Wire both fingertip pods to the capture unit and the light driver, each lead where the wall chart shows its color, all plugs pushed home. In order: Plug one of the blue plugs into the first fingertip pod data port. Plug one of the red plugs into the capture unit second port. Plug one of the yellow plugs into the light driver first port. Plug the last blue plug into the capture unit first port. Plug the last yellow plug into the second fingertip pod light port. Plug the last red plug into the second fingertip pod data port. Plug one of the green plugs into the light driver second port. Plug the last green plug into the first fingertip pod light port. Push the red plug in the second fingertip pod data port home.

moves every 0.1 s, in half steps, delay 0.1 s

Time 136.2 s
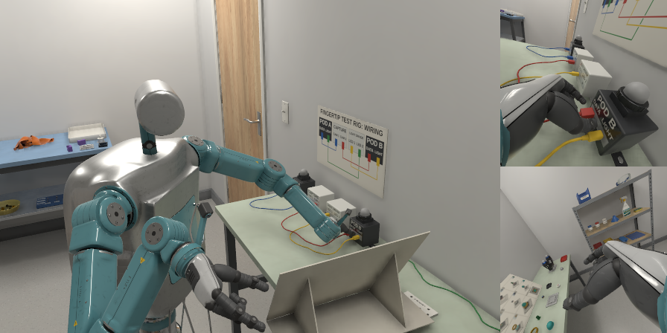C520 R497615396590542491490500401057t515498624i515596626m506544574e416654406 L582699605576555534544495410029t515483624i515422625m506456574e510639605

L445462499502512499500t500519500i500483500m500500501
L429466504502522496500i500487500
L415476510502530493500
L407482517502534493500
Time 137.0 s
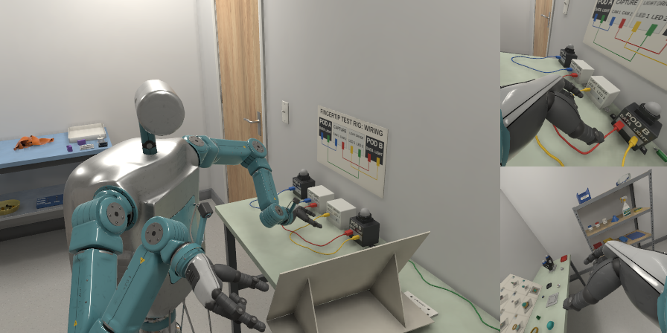C520 R497616396590542491490500401057t515498624i515596626m506544574e416654406 L548688608588547500502496400057t515502624i515404625m506456574e491628638

L407486517504536492500
L413486517505536493500
L420486516503532495500
L439488511501524494500
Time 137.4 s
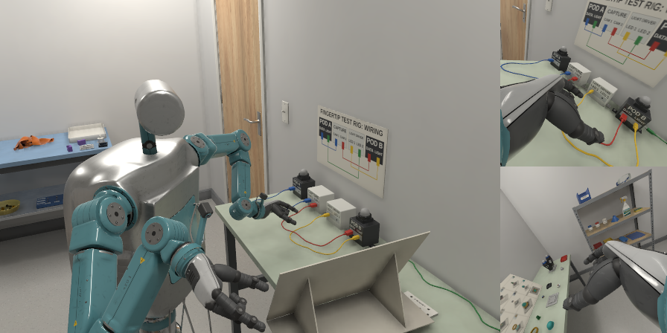C520 R497615396590542491490500401057t515498624i515596626m506544574e416654406 L529685611587544479477499403057t515502624i515404625m506456574e477621649

L461492506500516497500
L481498502502510499500
hold
hold
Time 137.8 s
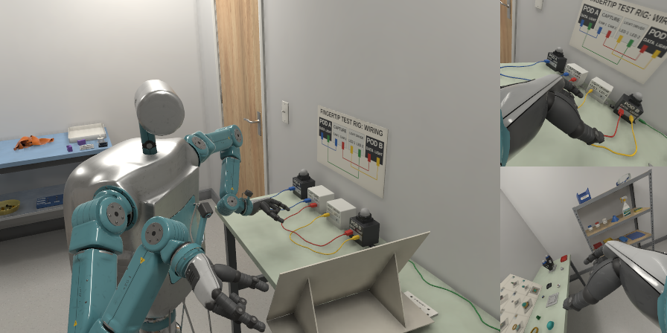C520 R497616396590542491490500401057t515498624i515596626m506544574e416654406 L523684612586542472469500405057t515502624i515404625m506456574e473618651

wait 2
B500501501
B499503506
B496507517
B493513530
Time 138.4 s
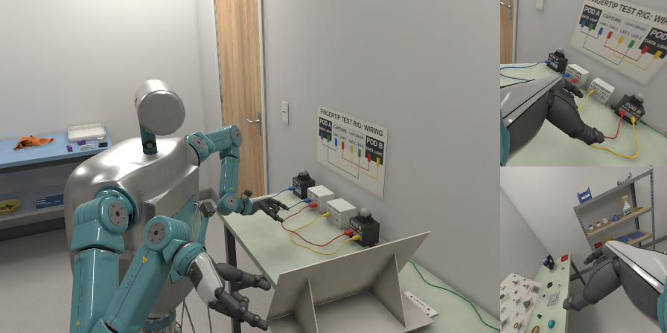C520 R500616399590542493492500400057t515498624i515596626m506544574e419654408 L521684616587542474471500404057t515502624i515404625m506456574e470618654

B490518541
B488522551
B486525560
B485528566
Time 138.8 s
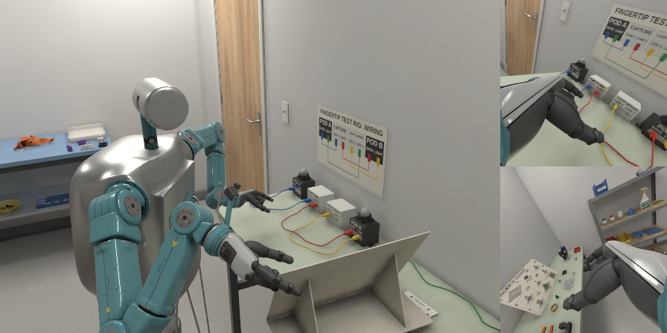C520 R517616425590542507508500400057t515498624i515596626m506544574e435653421 L504684642590542487486500401057t515502624i515404625m506456574e447618672

B483530571
B482531574
B482532574
B483531573
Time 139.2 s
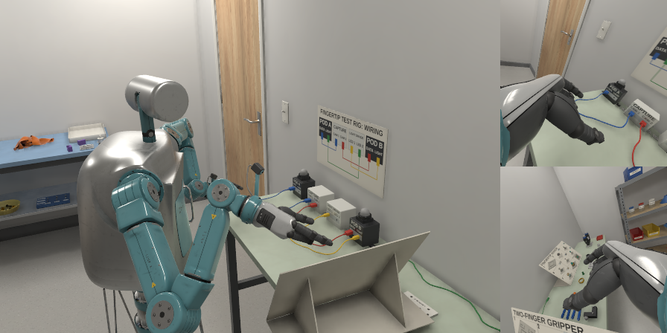C520 R533615467587542527530500405057t515498624i515596626m506544574e455653444 L472684675590542508509500400057t515502624i515404625m506456574e410618692

B483529570
B484527564
L499498498 B487524557
B489520548
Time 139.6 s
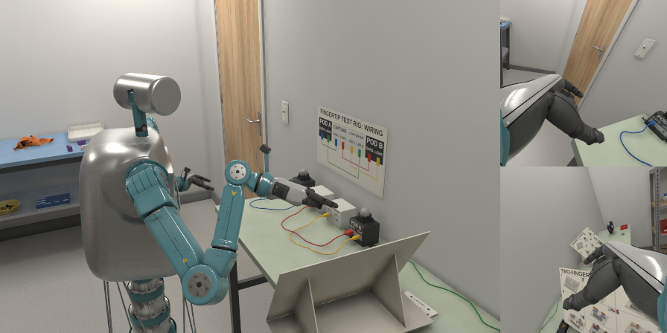C520 R540615506579542544548500413057t515498624i515596626m506544574e468653468 L438684698587542526529500404057t515502624i515404625m506456574e374618701

B491516538
B494512527
B497506515
B501501507
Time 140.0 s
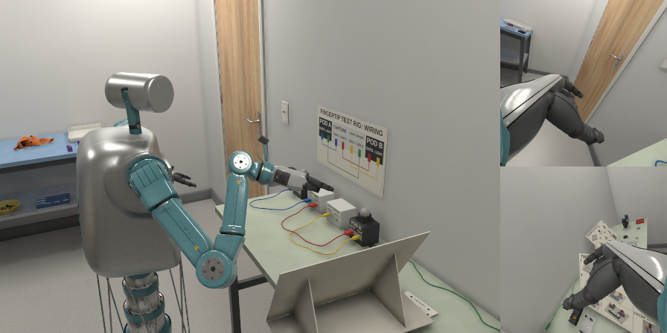C520 R540615524575542551556500417057t515498624i515596626m506544574e472653479 L421684706584542534537500407057t515502624i515404625m506456574e357618703

B507497514
B515494531
B522492547
B527491558
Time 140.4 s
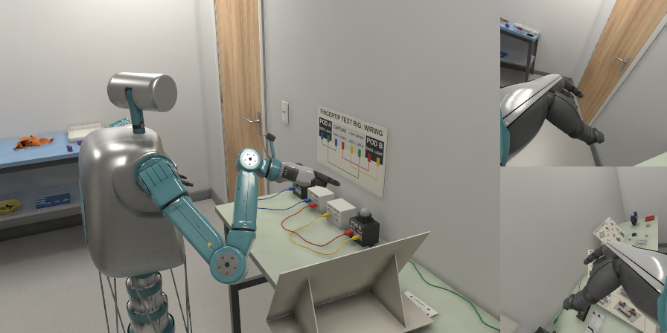C520 R550615536570542557563500423057t515498624i515596626m506544574e486654487 L416684708581542541545500411057t515502624i515404625m506456574e352618700

B529491563
B529491564
B527491559
B522492548
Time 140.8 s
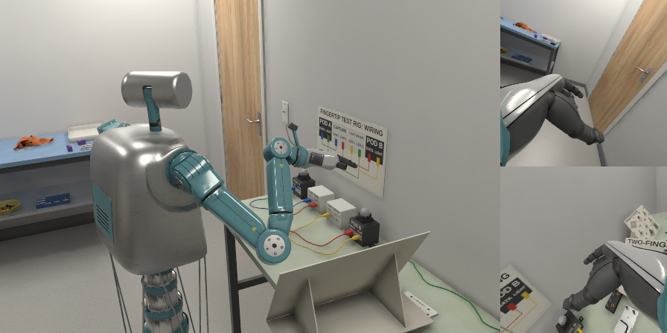C520 R568616570558542570577500436057t515498624i515596626m506544574e514653508 L403684712571542556562500421057t515502624i515404625m506456574e342618692

B515494534
B507497518
hold
hold
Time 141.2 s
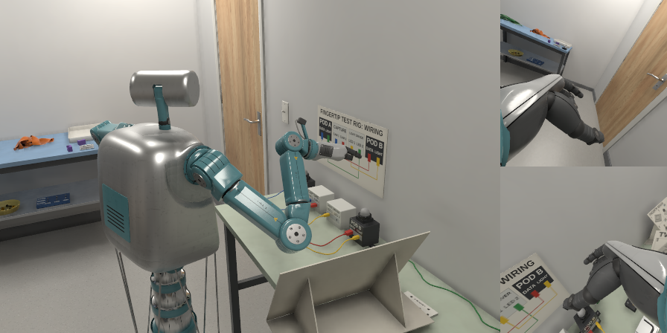C520 R572616582553542574581500441057t515498624i515596626m506544574e522653517 L398684712567542560567500426057t515502624i515404625m506456574e338618688

hold
hold
hold
hold
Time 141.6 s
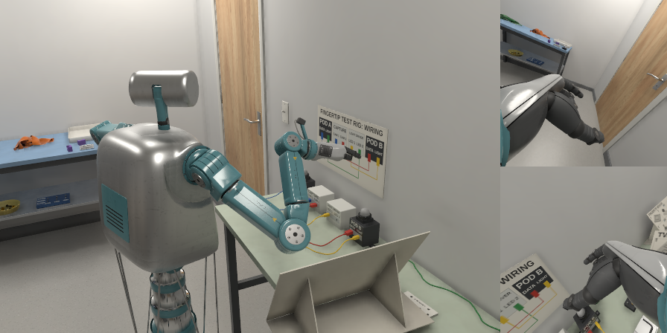C520 R572616581553542574581500441057t515498624i515596626m506544574e522654516 L398684712568542560567500425057t515502624i515404625m506456574e338618688

R509512498497496500500t500503500i500497500
R519528498494490502500t500509500i500492500
R532550492488484505500t500512500i500489500
R544568490482478507500t500512500i500489500
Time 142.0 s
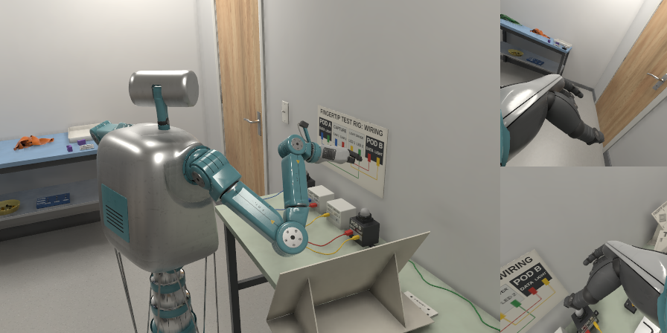C520 R575622580547547575585499447046t515505624i515588626m506544574e518656512 L398684712568542560567500425057t515502624i515404625m506456574e338618688

R552580488481474508500t500511500i500489500
R556586490481472508500t500511500i500489500
R556588490479472507500t500510500i500488500e485490466
R556588490479472507500t500509500i500495500
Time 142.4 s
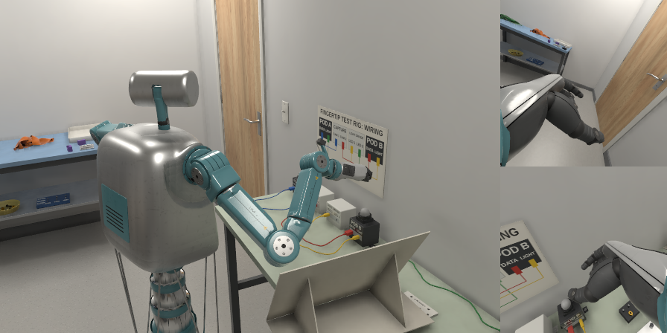C520 R586640578528560575594498466026t515518625i515575626m506544574e513656504 L398684712568542560567500425057t515502624i515404625m506456574e338618688

R556588490479472507500t500507500i500494500
R555588491479474507500t500502499i500494499
R553588492484480506500t501511497i502483496m500500497
R550588495490488503500t500501500i500498500m501500500
